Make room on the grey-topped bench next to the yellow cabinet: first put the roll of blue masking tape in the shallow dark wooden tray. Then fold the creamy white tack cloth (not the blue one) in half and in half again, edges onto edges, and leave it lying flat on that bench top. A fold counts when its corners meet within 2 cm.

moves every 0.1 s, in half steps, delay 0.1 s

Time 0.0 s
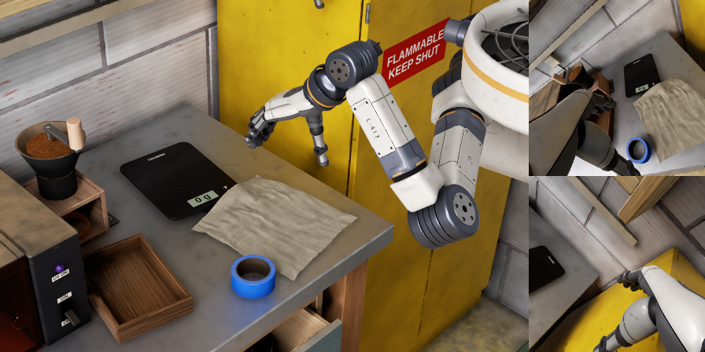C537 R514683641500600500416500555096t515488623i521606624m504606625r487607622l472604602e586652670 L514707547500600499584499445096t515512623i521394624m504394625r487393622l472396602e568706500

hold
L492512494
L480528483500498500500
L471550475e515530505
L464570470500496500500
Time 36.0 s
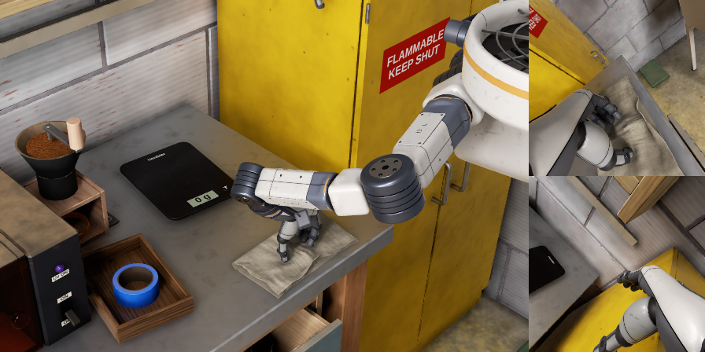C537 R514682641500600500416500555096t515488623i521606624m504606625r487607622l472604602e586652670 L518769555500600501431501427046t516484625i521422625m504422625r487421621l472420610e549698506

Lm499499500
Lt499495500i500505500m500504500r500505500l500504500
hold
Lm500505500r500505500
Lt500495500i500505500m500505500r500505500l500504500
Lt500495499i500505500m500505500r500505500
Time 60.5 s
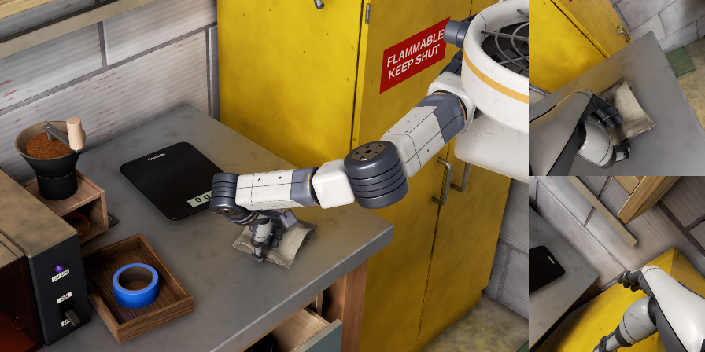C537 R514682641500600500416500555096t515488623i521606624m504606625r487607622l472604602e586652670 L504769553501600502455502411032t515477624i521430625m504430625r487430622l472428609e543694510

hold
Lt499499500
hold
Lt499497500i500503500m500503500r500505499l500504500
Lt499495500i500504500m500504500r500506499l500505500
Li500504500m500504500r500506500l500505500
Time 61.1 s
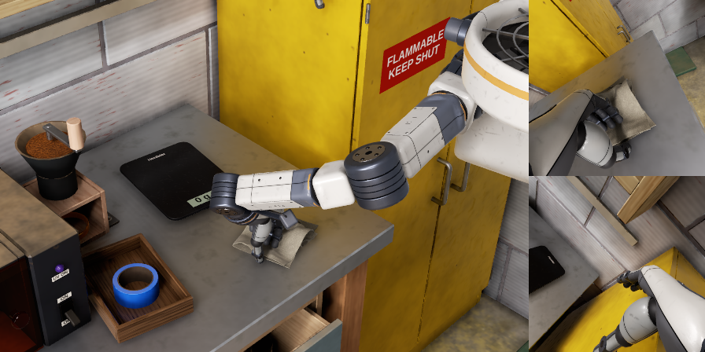C537 R514682641500600500416500555096t515488623i521606624m504606625r487607622l472604602e586652670 L504769554501600501455502411030t516477624i521431625m504432625r487432622l472430609e543694510

Lt499495500i500505500m500505500r500505500l500505500
Lt499495500i500504500m500505500r500505500l500505500
Lt500495500i500505500m500505500r500505500l500505500
Lt500494500i500505500m500505500r500505500l500505500
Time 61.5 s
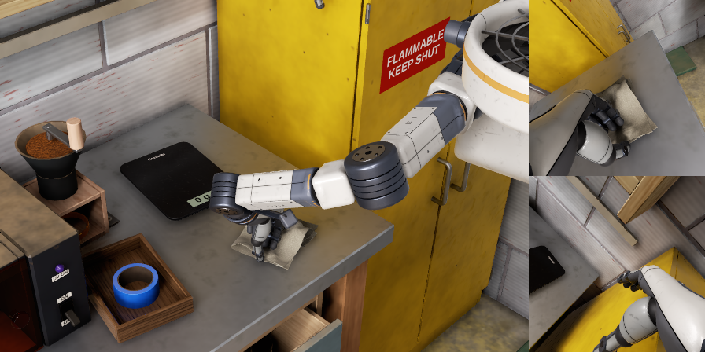C537 R514682641500600500416500555096t515488623i521606624m504606625r487607622l472604602e586652670 L504769554501600501455502411022t515474625i521436625m504437625r487438622l472435609e543694510

Lt500493499i500505500m500505500r500505500l500505500
Lt500492499i500505500m500505500r500505500l500505500
Lt500492499i500505500m500505500r500505500l500505500
Li500505500m500505500r500505500l500505500
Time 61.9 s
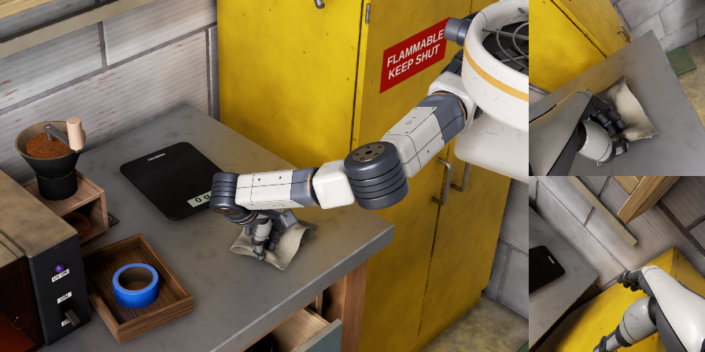C537 R514682641500600500416500555096t515488623i521606624m504606625r487607622l472604602e586652670 L504769554501600501455502411011t515468624i521441625m504443625r487444622l472442609e543694510

Lt500496500i500505500m500505500r500506500l500505500
Lt499496500i500506500m500505500r501506500l501506500
Lt500496500i500502500m500505500
Lt500495500i500500499m500505500
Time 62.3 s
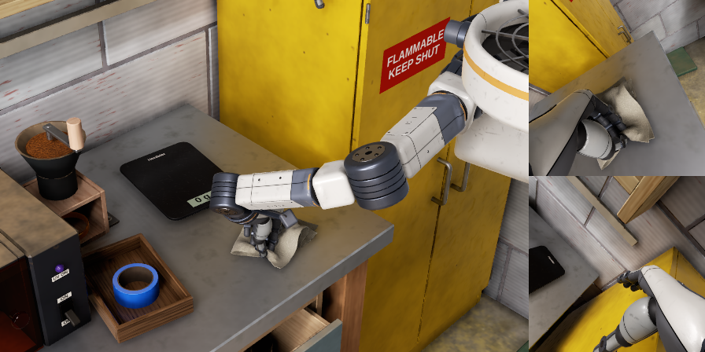C537 R514682641500600500416500555096t515488623i521606624m504606625r487607622l472604602e586652670 L504768554501600502455502411000t515463624i521446626m504449626r487452622l472449609e543694510

Lt500494500
Lt500493499m500502499l500501500
Lt500492497i499504499m500503498
Lt503475489i499514495m501508496
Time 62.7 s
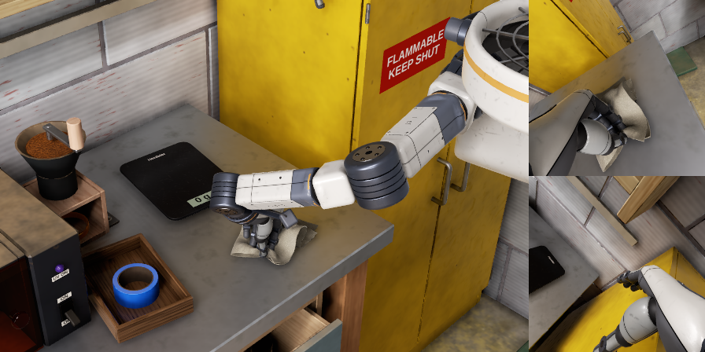C537 R514682641500600500416500555096t515488623i521606624m504606625r487607622l472604602e586652670 L504768554501600502455502411000t515461625i521445625m504450626r488453622l473451609e543694510

L500508497t505461478i498522490m502513493
Lt507456472i498525487m502515492
hold
hold
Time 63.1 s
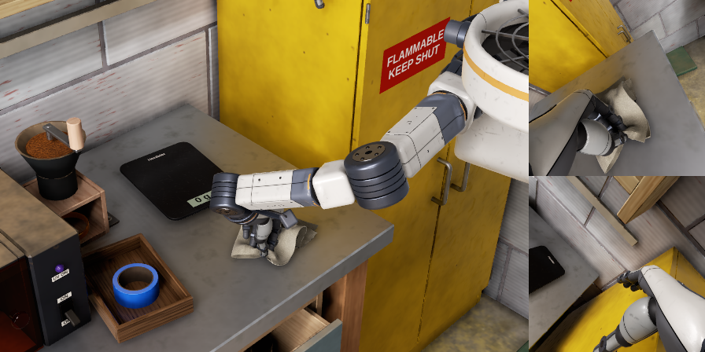C537 R514682641500600500416500555096t515488623i521606624m504606625r487607622l472604602e586652670 L504769554501600502455502411000t516460624i521447625m502452625r488453622l473451609e543694510

hold
Lt506456472
Lt506456473m502514492
Li498526487
hold
hold
Lt506456472
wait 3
L503496500
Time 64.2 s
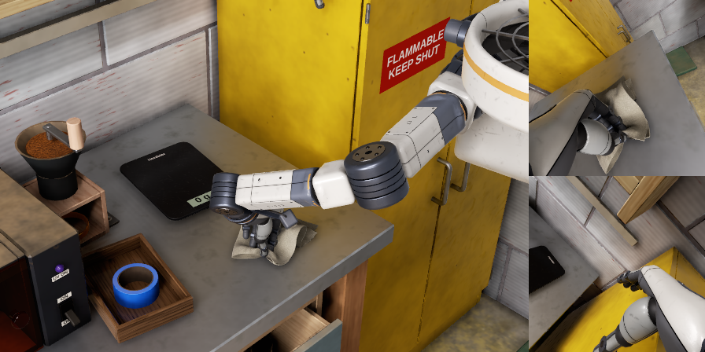C537 R514682641500600500416500555096t515488623i521606624m504606625r487607622l472604602e586652670 L504768554501600502455502411000t516459624i521447626m504452626r488453622l473451609e543694510

L503480503
L504462507
L506450510i498526486
L508452512
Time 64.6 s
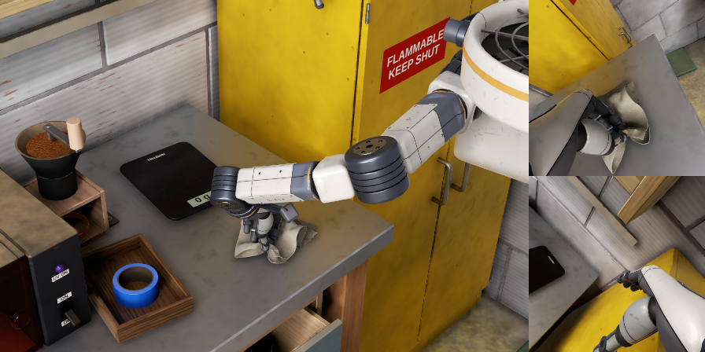C537 R514683641500600500416500555096t515488623i521606624m504606625r487607622l472604602e586652670 L504764554501600501455502411000t516459624i521447626m504451626r488453622l473451609e544690510

L505460512
L504476507
L501490502
hold
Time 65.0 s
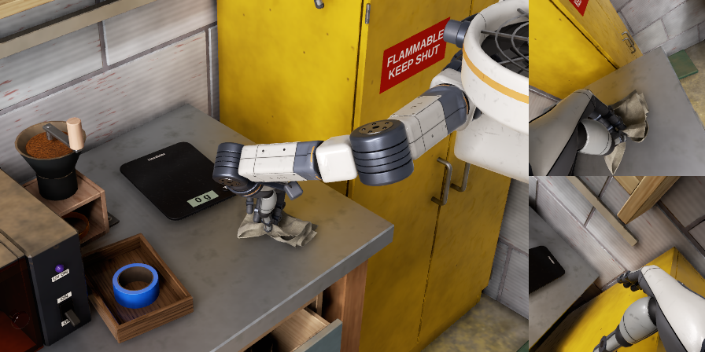C537 R514682641500600500416500555096t515488623i521606624m504606625r487607622l472604602e586652670 L505756557501600501455501411000t516459624i521447626m504451626r488453622l473451609e545683509

hold
hold
hold
L504482505500504500500
L511462509500508500500e503468503
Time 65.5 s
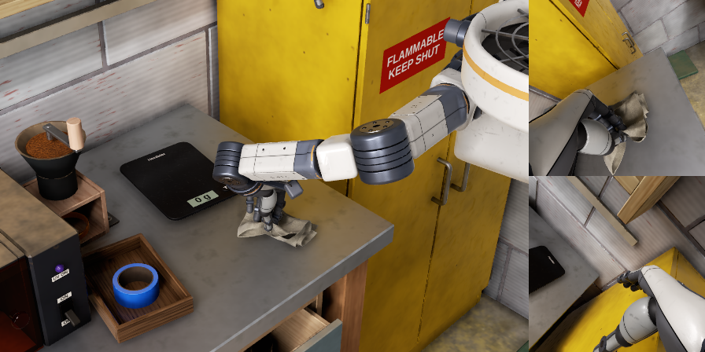C537 R514682641500600500416500555096t515488623i521606624m504606625r487607622l472604602e586652670 L505755557501600501455502411000t516459624i521447626m504451626r488453622l473451609e545683509

L515450511500510500500
L516446513500512500500
L519444516500512500500
L520446517500512500500
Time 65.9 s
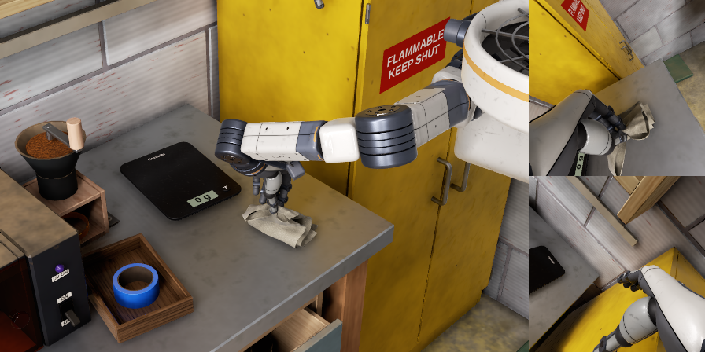C537 R514682641500600500416500555096t515488623i521606624m504606625r487607622l472604602e586652670 L509744560501600501447502415000t516459624i521447626m504451626r488453622l473451609e546674510

L521446519500512500500
L523448520500512500500
L523450520500512500500e510474502
L524452522500512500500e506488500
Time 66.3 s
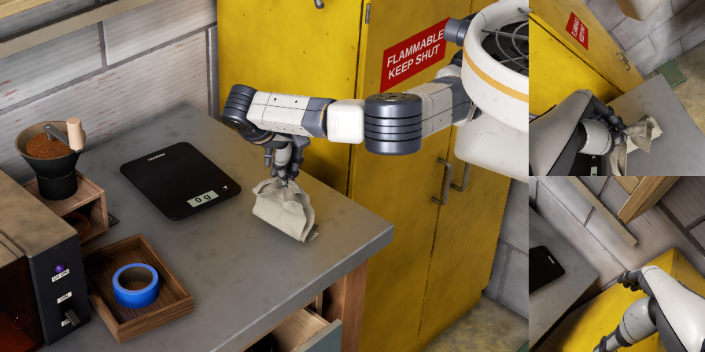C537 R514682641500600500416500555096t515488623i521606624m504606625r487607622l472604602e586652670 L513734563501600501441501420000t516459624i521447626m504451626r488453622l473451609e548671510

L526452525500512500500e502506496
L525454523500510500500e500506497
L521460522500510500500e500494503
L518468518500508500500e500488506
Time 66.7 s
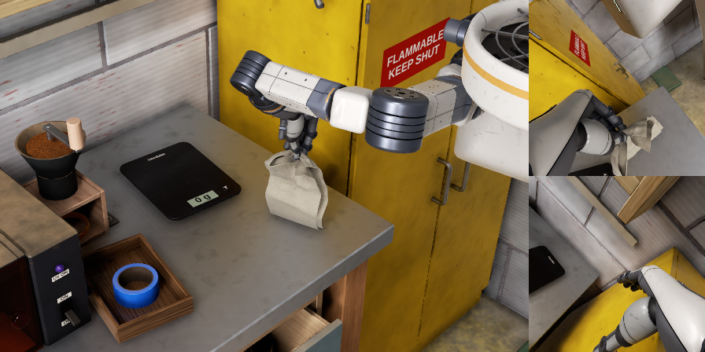C537 R514682641500600500416500555096t515488623i521606624m504606625r487607622l472604602e586652670 L518723568500600501434501425000t516459624i521447626m504451626r488453622l473451609e548670510

L511482509502504499500
L504494502
hold
hold
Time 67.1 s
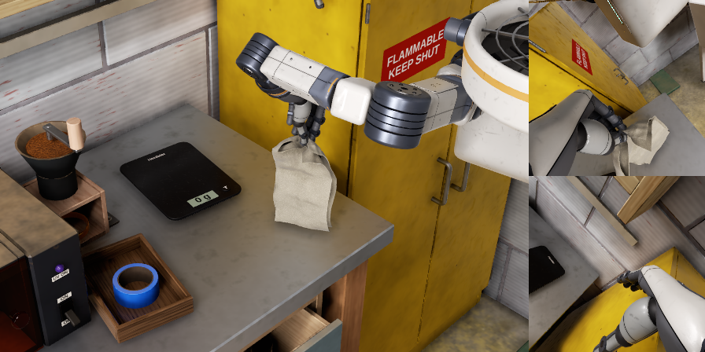C537 R514682641500600500416500555096t515488623i521606624m504606625r487607622l472604602e586652670 L521718571501600501431501428000t516459624i521447626m504451626r488453622l473451609e549668510

hold
hold
hold
hold
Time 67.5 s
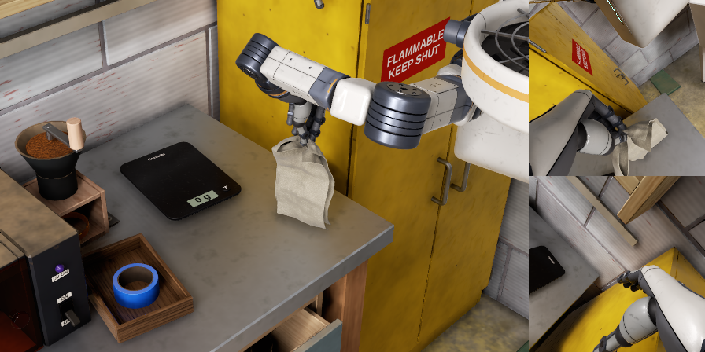C537 R514682641500600500416500555096t515488623i521606624m504606625r487607622l472604602e586652670 L521719571501600501431501428000t516459624i521447626m504451626r488453622l473451609e549668510

hold
hold
hold
hold
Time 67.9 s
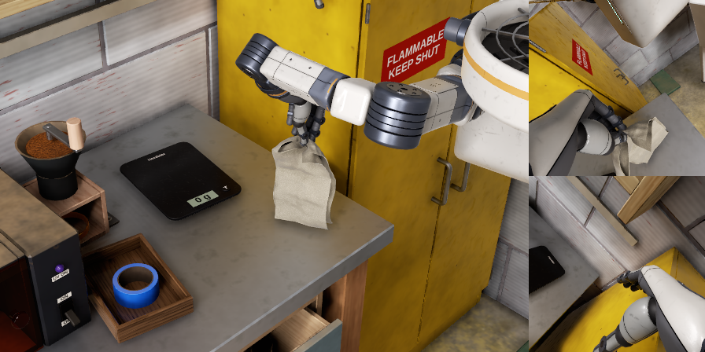C537 R514682641500600500416500555096t515488623i521606624m504606625r487607622l472604602e586652670 L521719571501600501431501428000t516459624i521447626m504451626r488453622l473451609e548668510

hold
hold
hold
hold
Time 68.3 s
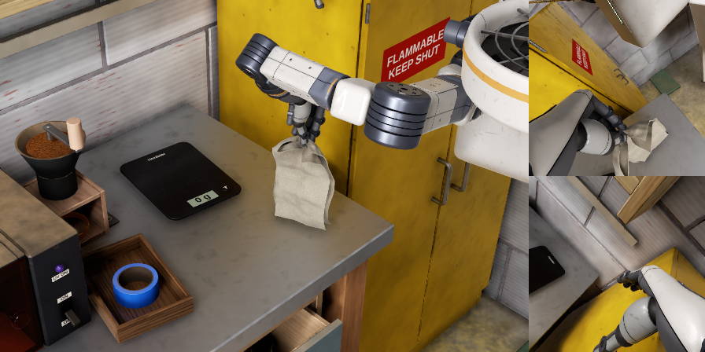C537 R514682641500600500416500555096t515488623i521606624m504606625r487607622l472604602e586652670 L521719571501600501431501428000t516459624i521447626m504451626r488453622l473451609e548668510

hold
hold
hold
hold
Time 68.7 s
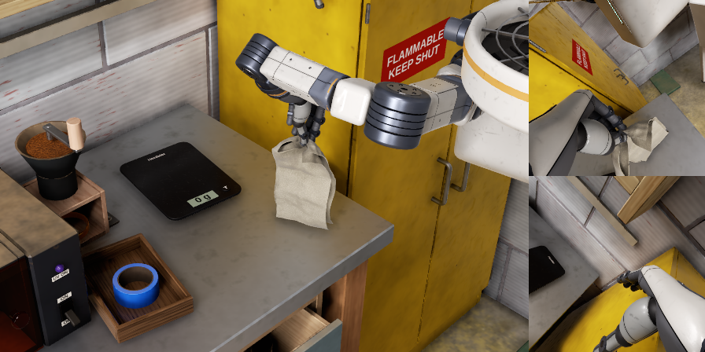C537 R514682641500600500416500555096t515488623i521606624m504606625r487607622l472604602e586652670 L521719571501600501431501428000t516459624i521447626m504451626r488453622l473451609e548668510

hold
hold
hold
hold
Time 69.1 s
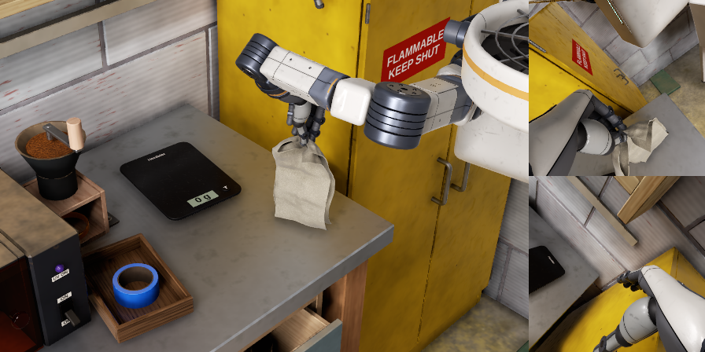C537 R514682641500600500416500555096t515488623i521606624m504606625r487607622l472604602e586652670 L521719571501600501431501428000t516459624i521447626m504451626r488453622l473451609e548668510

L488506489
L478512477
L471518469
L471520467
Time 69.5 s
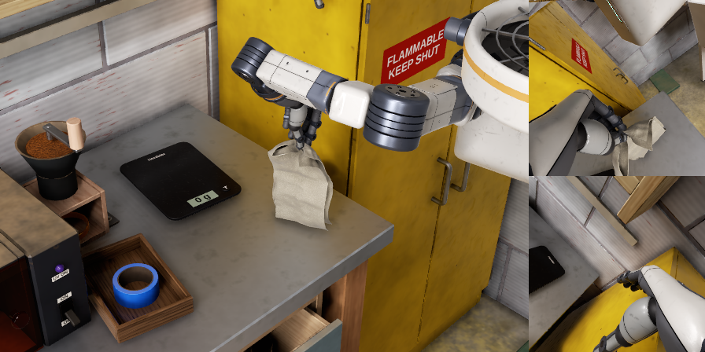C537 R514682641500600500416500555096t515488623i521606624m504606625r487607622l472604602e586652670 L519720569501600501431501428000t516459624i521447626m504451626r488453622l473451609e548669510

L473522465497498500500
L474524467e496506501
L476528468500498500500e496506501
L477530467
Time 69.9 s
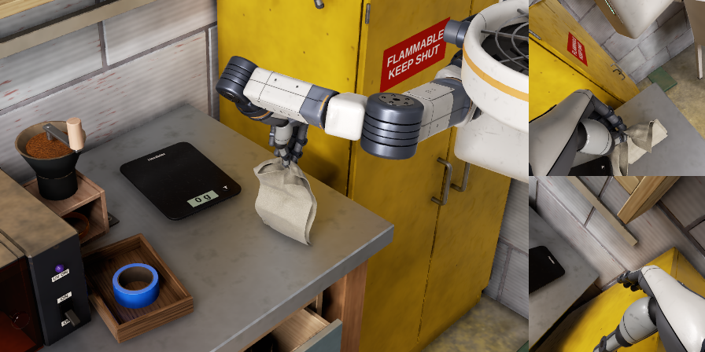C537 R514682641500600500416500555096t515488623i521606624m504606625r487607622l472604602e586652670 L513725561501600500432501427000t516459624i521447626m504451626r488453622l473451609e547672510

L480532470
L482536473
L485538476498498501500
L486540478
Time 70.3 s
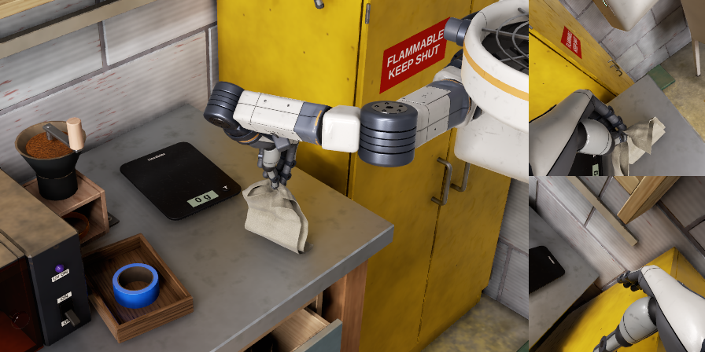C537 R514682641500600500416500555096t515488623i521606624m504606625r487607622l472604602e586652670 L507733554501600501432501427000t516459624i521447626m504451626r488453622l473451609e545677510

L487542479
L489542481
L489540483500498500500
L491536487
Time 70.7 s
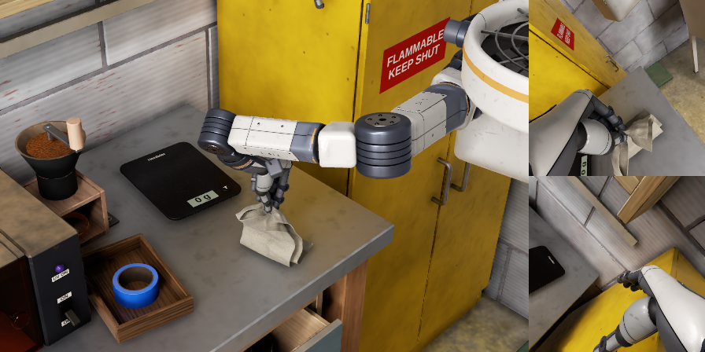C537 R514682641500600500416500555096t515488623i521606624m504606625r487607622l472604602e586652670 L505741550500600501433501426000t516459624i521447626m504451626r488453622l473451609e544681510

L496522493
hold
L500500500
hold
